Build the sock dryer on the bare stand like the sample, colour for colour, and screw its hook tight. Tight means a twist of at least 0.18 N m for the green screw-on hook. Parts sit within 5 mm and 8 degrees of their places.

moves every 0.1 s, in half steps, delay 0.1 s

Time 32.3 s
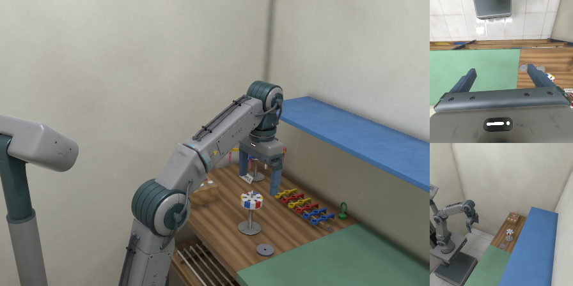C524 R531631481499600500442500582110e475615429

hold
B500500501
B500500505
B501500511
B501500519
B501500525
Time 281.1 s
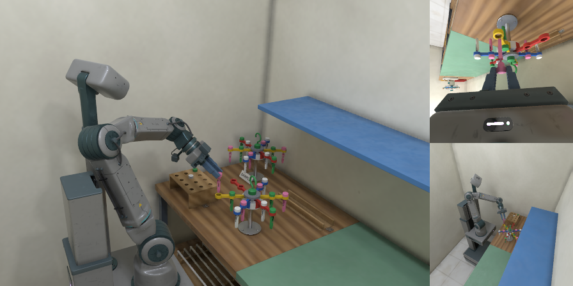C524 R508676576572566480526500596021e422618514

R501506498499500502500
R503516497
R503528497498500501500
R502536501
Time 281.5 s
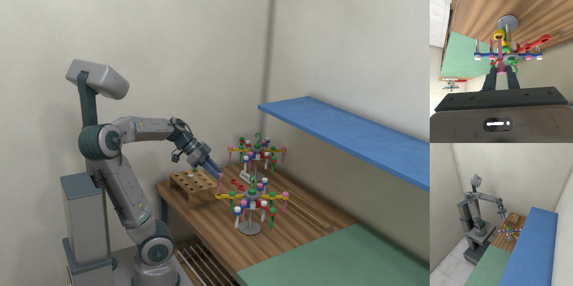C524 R509677576572567480526500596021e422617514

R499548502
R500558500
R500556500
R500548500
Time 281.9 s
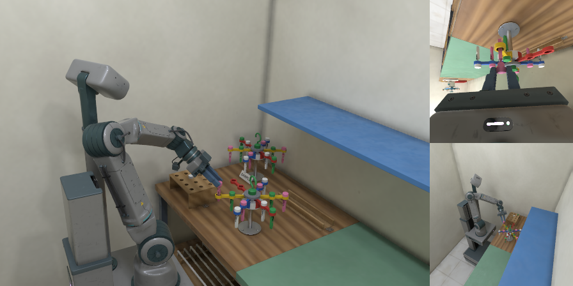C524 R509686576572567479527501596021e424616517

R499534502
R500522500
R500510500
hold
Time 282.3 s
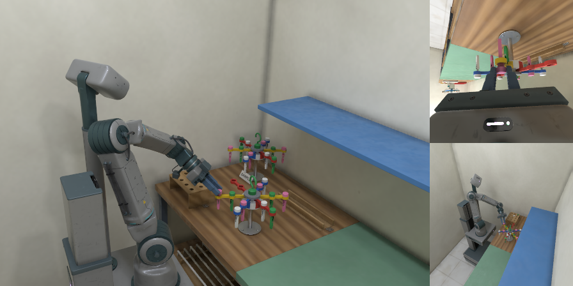C524 R509694576572567479526501596021e427615519

R500500500
hold
R500500500500500500514
hold
hold
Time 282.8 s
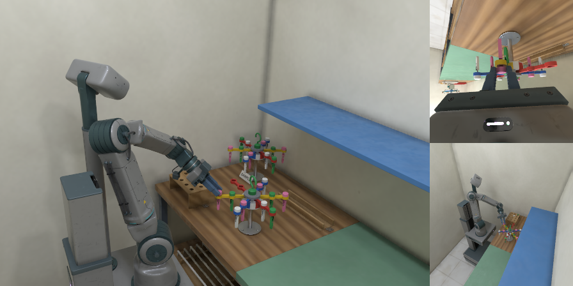C524 R509694576571567480526501596031e427615520

hold
R500498500
R500488500
R500472500
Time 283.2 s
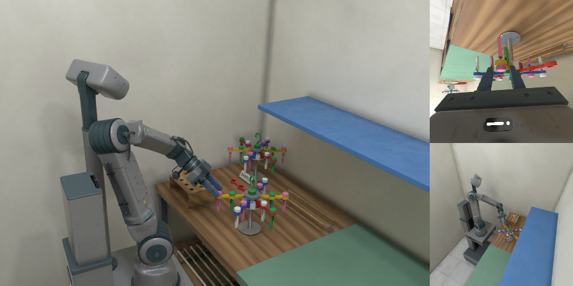C524 R509694576571567480526501596035e427615520

R500448500
R500432500
R501438498
R501458498
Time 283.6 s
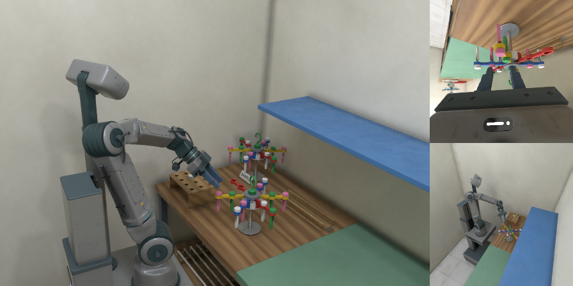C524 R509684576571567480526501596035e424617516

R501478498
hold
hold
hold
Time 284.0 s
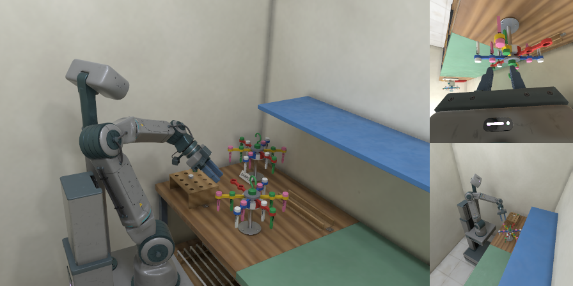C524 R509679576571567480526501596035e422617515

hold
R500500506501498502500
R498502514505498506500e518492495
R497502522507496511500e531488493
R495502532508494515500e540486493
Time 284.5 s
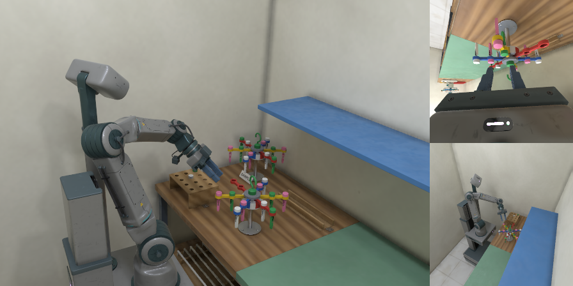C524 R508680578570569482525500597035e424617515

R494502542511490518500e549486496
R491506552512490522500e559484499
R488508559511488526500e567484506
R484510566510488528500e573486516
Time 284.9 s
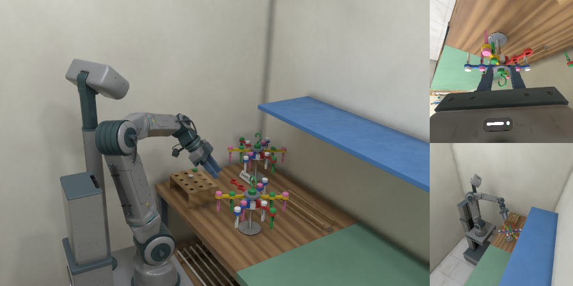C524 R507680586560579491520496598035e433614514

R480514573510488530500e575488523
R476518578508488530500e575490535
R475524582505488531500e572494547
R470528585504488528500e566498558
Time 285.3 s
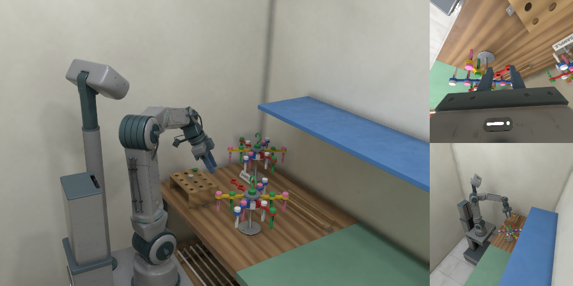C524 R503683602543590501512493599035e449611518

R466532586502488528500
R459536586501488525500
R458538583497488522500e536514576
R455540578496490520500e521516577
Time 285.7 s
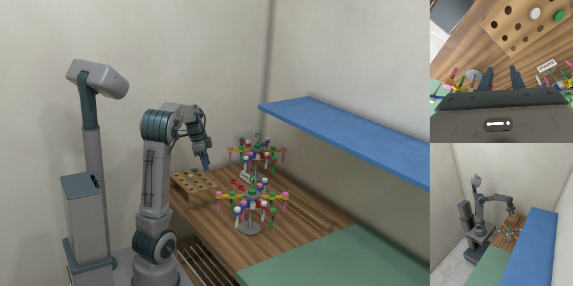C524 R495690619525597504506494600035e461612531

R453540573495490515500e508518576
R456538564497492511500e503518568
R456534556497492510500e496520561
R458530548498492508500e491518552
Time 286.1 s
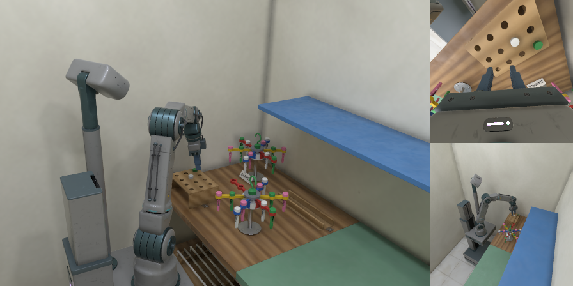C524 R486698633515599502500498600035e464615547

R465526540498492506500e489516545
R474520530499494504500e490512534
R482514520
R489508509
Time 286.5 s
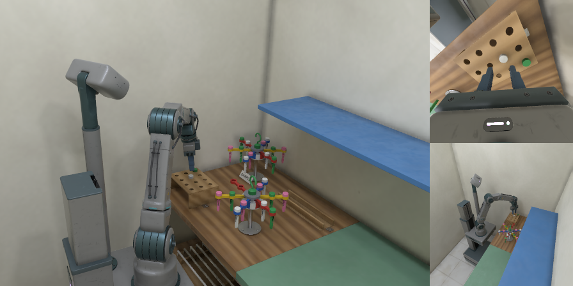C524 R480703641511599501495500600035e462619556

R495502503500500500500
hold
hold
hold
R500496500499500502500
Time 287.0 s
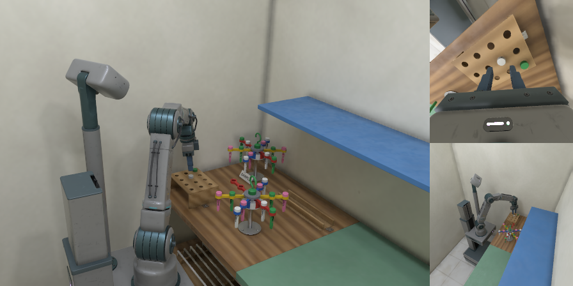C524 R479704642511599501495500600035e462619558

hold
R500506500
R500518500
R500522500
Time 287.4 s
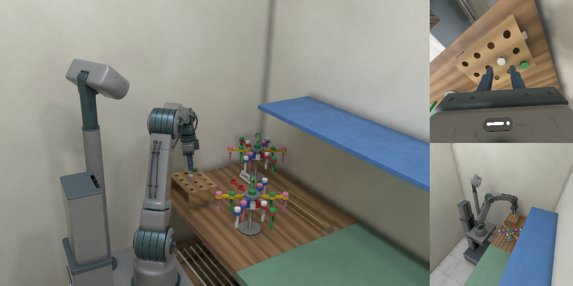C524 R479704642510599500495500600035e462619558

R502518501
R500510500500498500500
hold
R500500500
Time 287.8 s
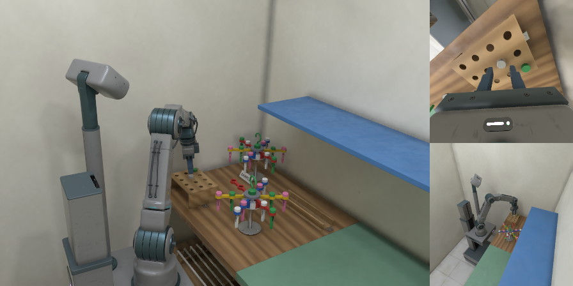C524 R479707642510599500495500600035e462620559

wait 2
R500506500
R500516500
R502528501
R502534499
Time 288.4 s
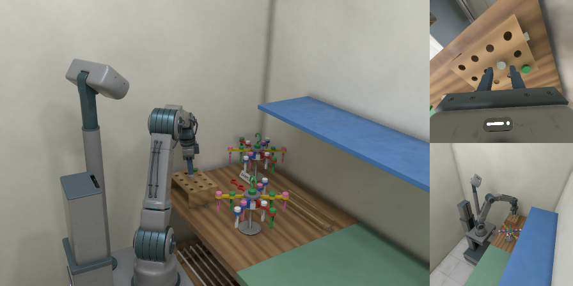C524 R479709642510599500494500600035e462620560

R502530499
R500520500
R500510500
hold
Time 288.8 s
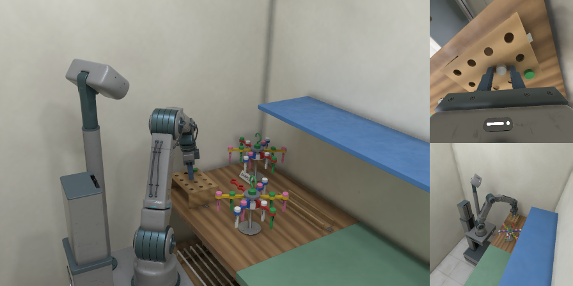C524 R479715642510599500494500600035e463621562

hold
R500500500500502500465
hold
hold
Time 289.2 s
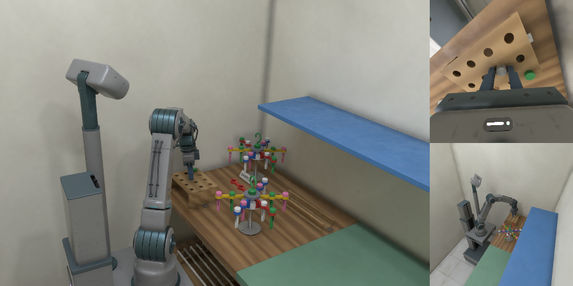C524 R479715642510599500495500600021e463621562

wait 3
R500486500
R500470500
R501444498
R501424498
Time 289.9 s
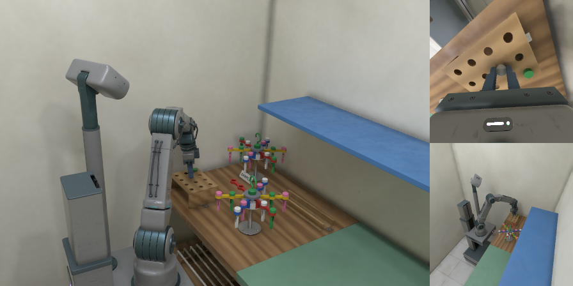C524 R479712642510599500495500600021e462621561

R501406498
R504402495
R519410479
R539424462
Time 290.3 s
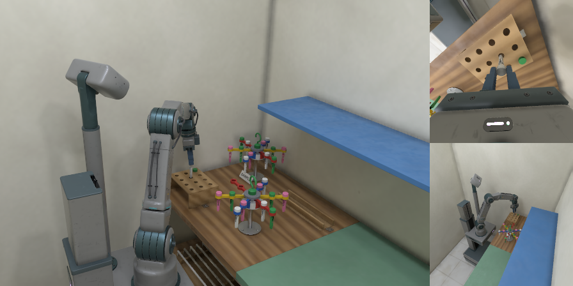C524 R479695642510599500495500600021e462618556

R559440443
R570454433
R576466427
R579472424
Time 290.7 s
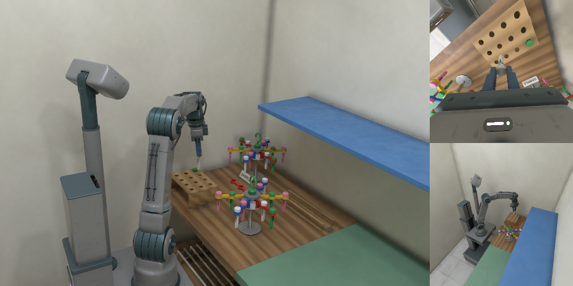C524 R490682632510599501495500600021e463615546

R579476424
R579478424
R579480424
R580482422
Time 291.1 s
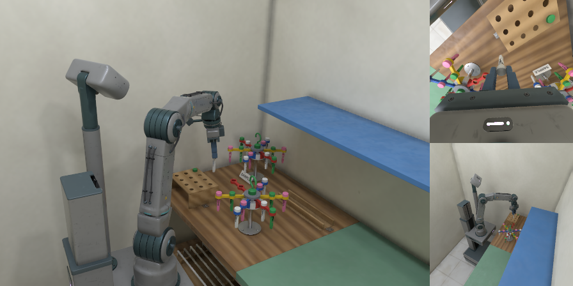C524 R506677616510599501495500600021e463612536

R580484422498500499500
R579486426
R570492435
R553500449
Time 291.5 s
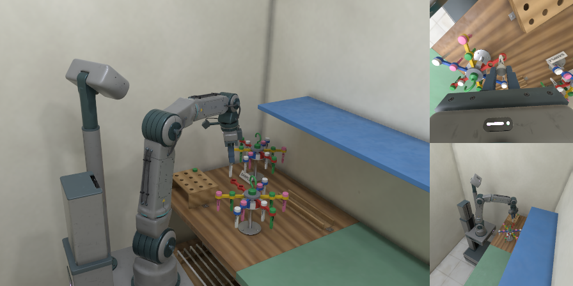C524 R522673601510600500495500600021e464612529

R533512468
R515520484
R506516495
hold
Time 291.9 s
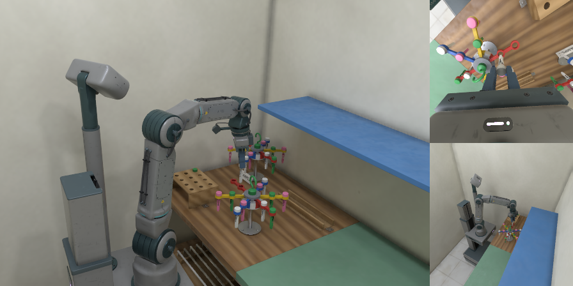C524 R529675593510600500495500600021e464611528

hold
hold
R500508500
R500518500501500498500
R500528500
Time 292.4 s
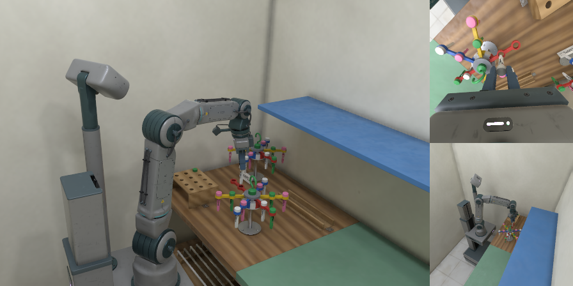C524 R529677593510599500495500600021e464611528

R500534500
R500548500
R500558500
R500560500
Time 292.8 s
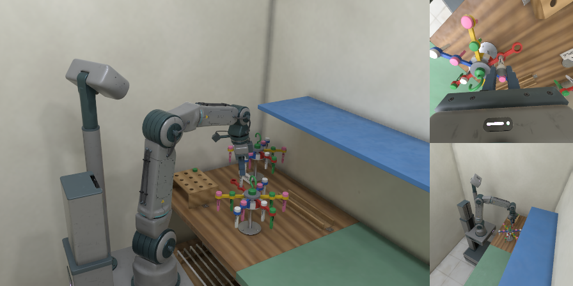C524 R529684593511599500495500600021e464611529

R502552501
R502538501
R500524500
R498512499
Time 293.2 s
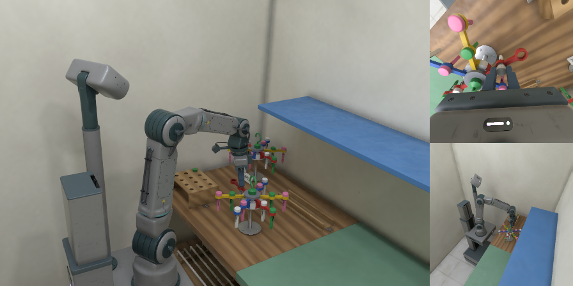C524 R530694593511599500495500600021e466612531

hold
hold
hold
R500498500500500500514
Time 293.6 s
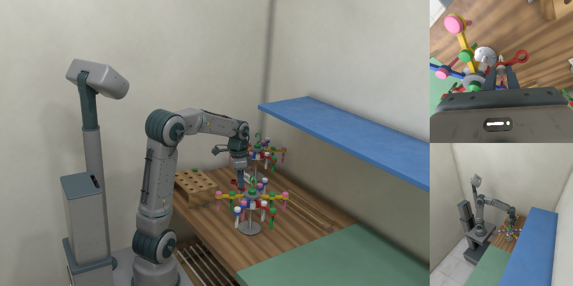C524 R529696593511599500495500600021e466612531

hold
hold
hold
R501494498
R501480498
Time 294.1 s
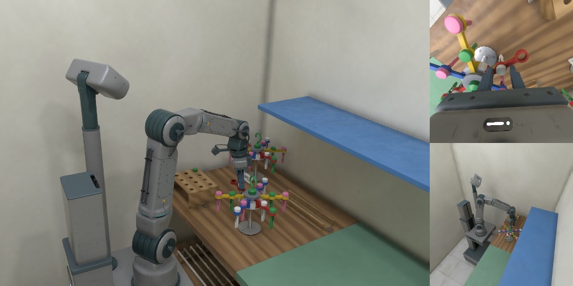C524 R529696593511599500495500600035e466612531

R496468505
R488462517
R474472538
R455492559
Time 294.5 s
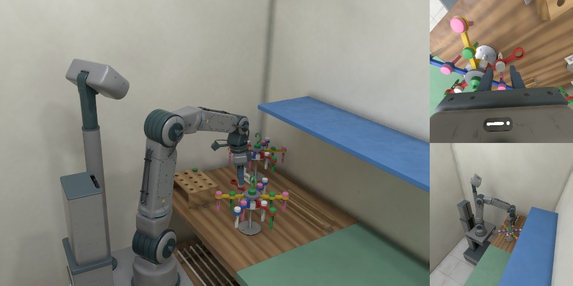C524 R529690594511599500495500600035e465612530

R440510580
R435518589
R432520592
R430522592501500502500
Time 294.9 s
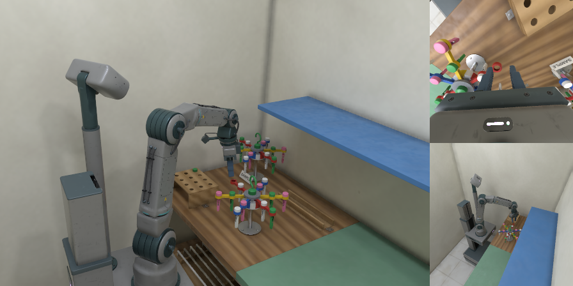C524 R518691609511599500495501600035e466613536

R430520594e497516560
R432520592
R432520594
R433520590
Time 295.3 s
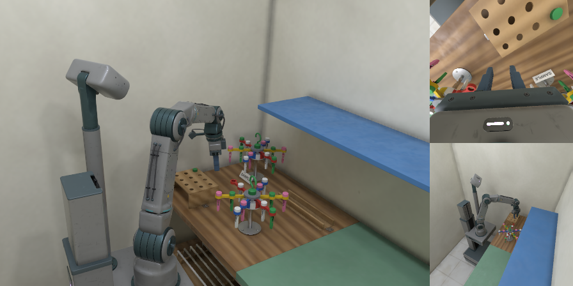C524 R504695628510599500495501600035e466616548

R432520592
R430520592502498501500
R437524585
R449532572
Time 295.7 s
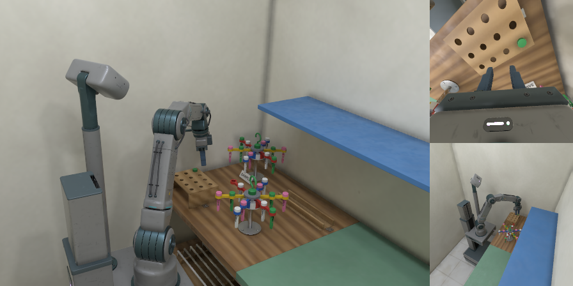C524 R490699647510599500495501600035e465622563

R466536550
R482536524
R496526507
hold
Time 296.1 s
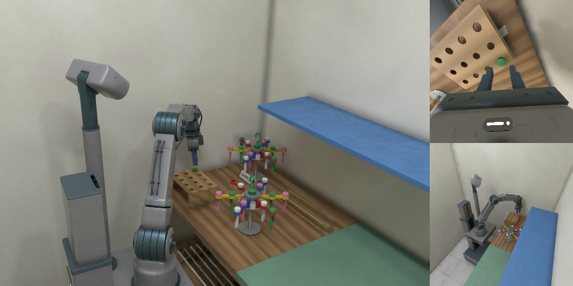C524 R483706658510599500494500600035e464628572

hold
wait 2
R500500500
R500504500
R501510498
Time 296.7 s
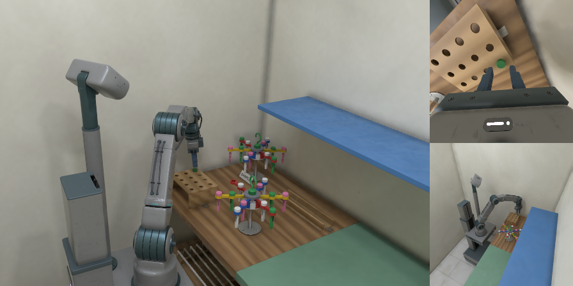C524 R483708658510599501494500600035e464628573

R501522498
R501532498
R500534500
R500526500
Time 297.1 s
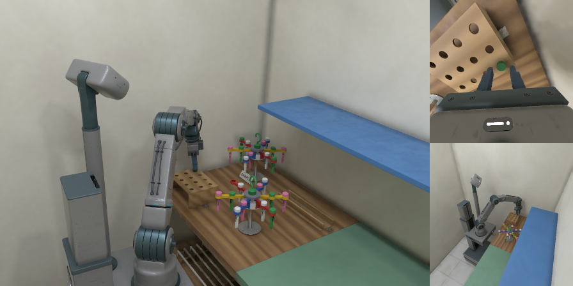C524 R483712658510599501494500600035e464628573

R500514500
hold
hold
R501500498500500500465
